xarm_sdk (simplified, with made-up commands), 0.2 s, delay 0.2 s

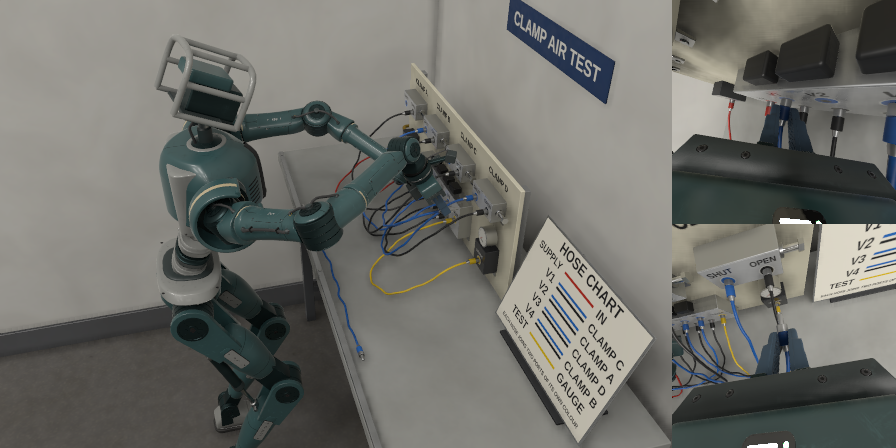R 574 -285 296, 51 0 -86, 0 -100 0, 13. L 674 135 128, 52 65 -55, 0 -65 -76, 13. Base. Camera 36 -1576 1228, 16 80 -58, 97 -23 -4
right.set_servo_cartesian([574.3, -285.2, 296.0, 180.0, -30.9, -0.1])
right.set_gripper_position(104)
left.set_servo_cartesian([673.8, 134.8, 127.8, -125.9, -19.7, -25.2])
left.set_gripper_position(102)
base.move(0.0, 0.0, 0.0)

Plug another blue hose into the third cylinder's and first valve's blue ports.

right.set_servo_cartesian([573.7, -285.2, 296.6, 179.9, -30.9, 0.0])
right.set_gripper_position(0)
left.set_servo_cartesian([672.4, 134.2, 127.5, -125.7, -19.3, -25.3])
left.set_gripper_position(218)
base.move(-0.2, 0.0, 0.0)
